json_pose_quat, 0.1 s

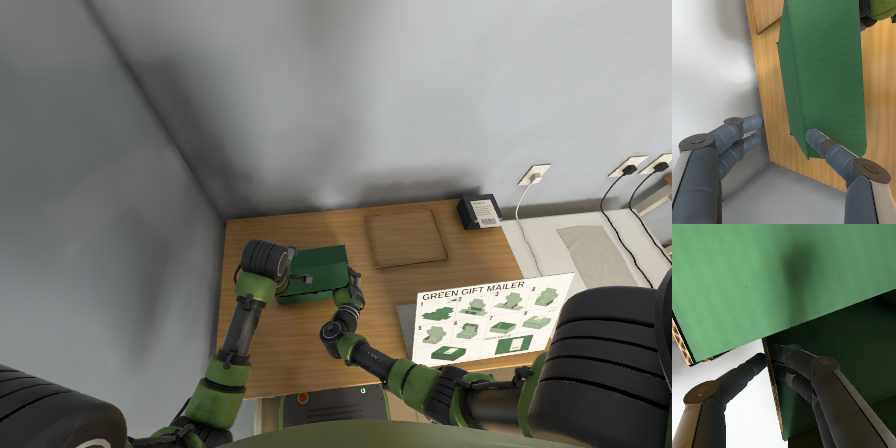R 475 -51 113, 96 18 -20, -13 96 26, 0, tips 0 -26 144, 12 -10 142, -12 -9 141. L 450 86 233, 60 -17 -78, -75 20 -63, 48, tips 0 33 145, 12 -32 146, -12 -32 146. Base. Camera 99 -7 1023, 51 -5 -86, -10 -99 0
{"right": {"position": [0.475, -0.051, 0.113], "rotation": [0.615, 0.030, 0.775, 0.142], "gripper": 0.000, "thumb": [0.000, -0.026, 0.144], "index": [0.012, -0.010, 0.142], "middle": [-0.012, -0.009, 0.141]}, "left": {"position": [0.450, 0.086, 0.233], "rotation": [0.201, -0.573, 0.750, -0.264], "gripper": 0.048, "thumb": [0.000, 0.033, 0.145], "index": [0.012, -0.032, 0.146], "middle": [-0.012, -0.032, 0.146]}, "base": [0.000, 0.000, 0.000]}

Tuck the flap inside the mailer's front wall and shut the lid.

{"right": {"position": [0.475, -0.050, 0.112], "rotation": [0.614, 0.030, 0.776, 0.144], "thumb": [0.000, -0.014, 0.141], "index": [0.012, -0.019, 0.136], "middle": [-0.012, -0.016, 0.137]}, "left": {"position": [0.462, 0.046, 0.229], "rotation": [0.139, -0.646, 0.706, -0.254]}}
